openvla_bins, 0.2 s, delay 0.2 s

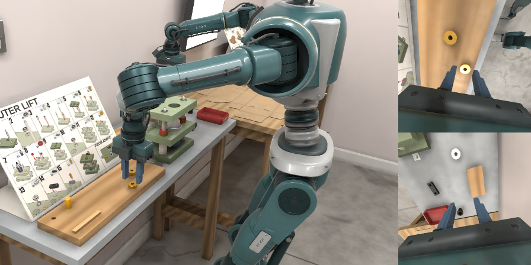R -118 -205 1704, -8 90 44, -89 -25 37, 42. L -195 130 1222, -8 90 43, 89 26 -37, 37. Base. Camera 687, 7 -90 -43

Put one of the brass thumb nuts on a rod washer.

128 128 128 128 128 128 98 128 133 130 128 128 128 86 128 128 128
